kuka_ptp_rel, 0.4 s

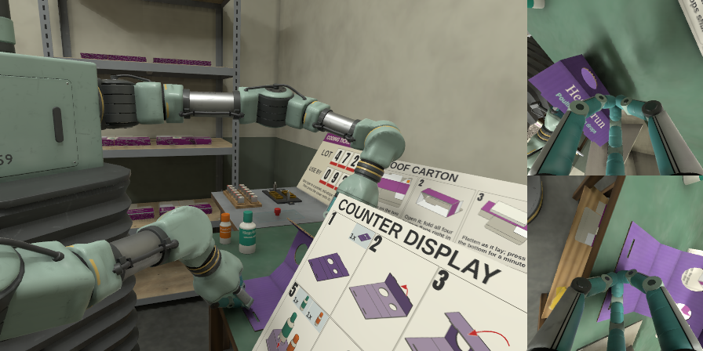R joints 66 1 -97 96 -140 58 -143, 386 223 14, 6 59 -81, 65 59 48, 0, tips 0 -3 145, 8 6 146, -5 7 145. L joints 94 48 -114 55 -89 108 20, 519 401 117, -26 -35 -90, 54 72 -43, 0, tips 0 8 146, 6 -3 145, -6 -3 145. Torso joints 369. Base. Camera 730 -273 413, -50 84 -22, 86 52 3

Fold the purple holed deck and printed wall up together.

R: PTP_REL {A1 0.00, A2 0.00, A3 -0.01, A4 0.04, A5 -0.05, A6 0.02, A7 0.04}
L: PTP_REL {A1 0.38, A2 0.62, A3 0.25, A4 1.48, A5 -0.24, A6 -0.61, A7 1.20}
